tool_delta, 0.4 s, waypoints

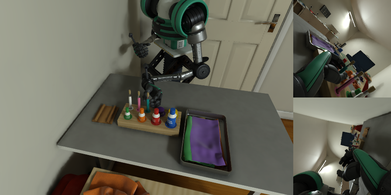R 5 434 1071, 69 -48 -53, -54 14 -83, 18, tips 15 30 125, 21 63 125, 4 63 125, -13 63 121, -28 66 110. L 12 533 661, -43 0 -90, -90 10 42, 19, tips 15 -30 124, 21 -64 126, 4 -64 125, -13 -64 122, -27 -66 109. Base. Camera 630, 1 61 79, 100 -1 0

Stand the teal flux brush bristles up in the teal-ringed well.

R500500500t500500500i500500500m500500500r500499500l500499500 L521498453500500500499t500500500i500499500m500500501r500500500l500500500
